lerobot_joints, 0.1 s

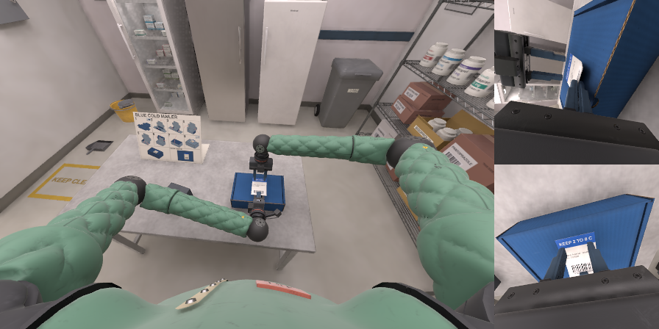R joints 69 35 -95 105 78 -81 76, 655 -67 113, -17 1 -99, -9 -100 0, 40. L joints 52 25 -109 119 -27 -95 12, 563 -58 98, 94 -9 -34, -34 3 -94, 0. Torso joints 857. Base. Head 0 49. Camera 144 0 813, 65 0 -76, 0 -100 0
{"right_j1.pos": 69.0, "right_j2.pos": 35.1, "right_j3.pos": -94.9, "right_j4.pos": 104.9, "right_j5.pos": 77.9, "right_j6.pos": -80.8, "right_j7.pos": 76.4, "right_grip.pos": 36, "left_j1.pos": 52.0, "left_j2.pos": 24.8, "left_j3.pos": -109.4, "left_j4.pos": 119.0, "left_j5.pos": -27.3, "left_j6.pos": -95.5, "left_j7.pos": 12.5, "left_grip.pos": 0, "t1.pos": 856.9, "forward.pos": 0.0, "left.pos": 0.0, "turn_left.pos": 0.0, "pan.pos": -0.1, "tilt.pos": 48.6}

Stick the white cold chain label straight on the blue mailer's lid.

{"right_j1.pos": 68.3, "right_j2.pos": 34.9, "right_j3.pos": -95.2, "right_j4.pos": 104.2, "right_j5.pos": 77.1, "right_j6.pos": -79.9, "right_j7.pos": 76.1, "right_grip.pos": 36, "left_j1.pos": 51.9, "left_j2.pos": 24.8, "left_j3.pos": -109.4, "left_j4.pos": 119.0, "left_j5.pos": -27.2, "left_j6.pos": -95.4, "left_j7.pos": 12.5, "left_grip.pos": 0, "t1.pos": 857.2, "forward.pos": 0.0, "left.pos": 0.1, "turn_left.pos": 0.0, "pan.pos": 0.1, "tilt.pos": 48.6}
